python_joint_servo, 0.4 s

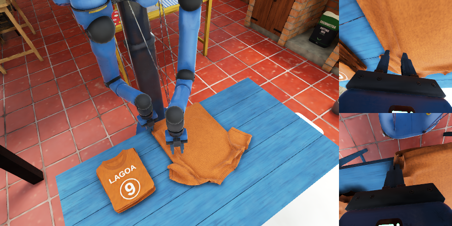R joints -11 -24 133 0 -109 11, 277 -178 802, 0 0 -100, 1 100 0, 3. L joints -42 24 86 -3 -99 15, 486 -133 842, 18 -10 -98, 44 90 -1, 33. Torso joints 638. Base. Camera 863 -331 1676, -56 27 -79, 51 86 -7
right.servo_j([-0.188, -0.411, 2.321, 0.002, -1.911, 0.194])
right.gripper.move(0.003)
left.servo_j([-0.728, 0.415, 1.509, -0.045, -1.725, 0.257])
left.gripper.move(0.033)
torso.move(0.638)
base.move(0.000, 0.000, 0.000)

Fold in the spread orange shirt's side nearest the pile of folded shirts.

right.gripper.move(0.000)
left.servo_j([-0.749, 0.610, 1.179, -0.041, -1.589, 0.213])
left.gripper.move(0.030)
